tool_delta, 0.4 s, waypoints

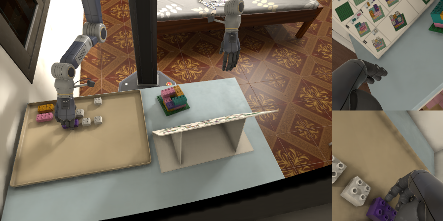R -394 810 455, -21 98 -4, 18 0 -98, 23, tips 15 20 124, 15 73 125, 6 44 74, -10 40 66, -21 39 59. L 310 704 768, 0 100 0, -3 0 100, 96, tips 15 12 123, 21 -106 124, 4 -106 125, -12 -107 122, -28 -104 102. Base. Camera 836, 3 84 55, 100 -4 0

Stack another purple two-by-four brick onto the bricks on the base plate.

R500500500500500500494t500504500i499497500m500500500r500500500l500500499 L500500500500500500500t500500500i500500500m500500500r500500500 B500500500
